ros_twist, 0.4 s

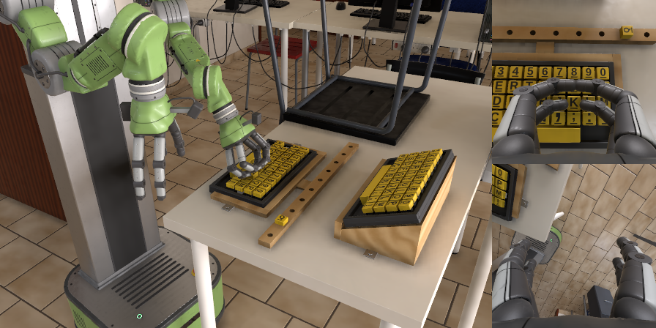R 479 -197 210, 1 2 -100, 57 -82 -1, 126, tips 18 -74 147, 18 74 147, -18 74 147, -18 -74 147. L 454 106 48, 55 7 -83, 13 -99 0, 0, tips 18 7 126, 18 -4 126, -18 -16 131, -18 17 131. Base. Camera 1092 -634 653, -58 63 -51, 75 66 -4

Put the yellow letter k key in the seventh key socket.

right_twist: {linear: {x: -0.001, y: 0.000, z: 0.000}, angular: {x: 0.00, y: 0.00, z: 0.00}}
right_gripper: {position: 0.126}
right_thumb: {thumb_x: 0.000, thumb_y: 0.000, thumb_z: 0.000}
right_index: {index_x: 0.000, index_y: 0.000, index_z: 0.000}
right_middle: {middle_x: 0.000, middle_y: 0.000, middle_z: 0.000}
right_ring: {ring_x: 0.000, ring_y: 0.000, ring_z: 0.000}
left_twist: {linear: {x: 0.004, y: 0.003, z: -0.027}, angular: {x: 0.00, y: 0.00, z: 0.00}}
left_gripper: {position: 0.003}
left_thumb: {thumb_x: 0.000, thumb_y: 0.036, thumb_z: 0.022}
left_index: {index_x: 0.000, index_y: -0.050, index_z: 0.033}
left_middle: {middle_x: 0.000, middle_y: -0.048, middle_z: 0.041}
left_ring: {ring_x: 0.000, ring_y: 0.048, ring_z: 0.040}
cmd_vel: {linear: {x: 0.000, y: 0.000}, angular: {z: 0.000}}
